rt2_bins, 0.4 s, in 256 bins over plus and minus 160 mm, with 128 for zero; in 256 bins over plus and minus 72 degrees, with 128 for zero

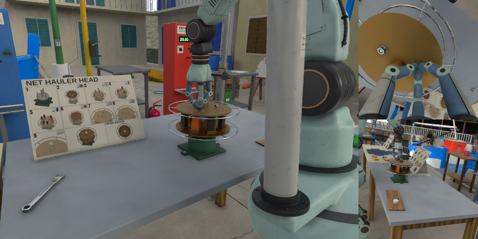R 348 27 195, 3 -6 -100, 6 100 -6, 0, tips 0 -7 144, 7 4 144, -8 4 144. Base. Camera -271 539 403, 78 -54 -31, -56 -83 2

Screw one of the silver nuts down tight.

0 128 128 128 132 125 49 255 128 131 127 124 126 126 131 126 126 128 128 128
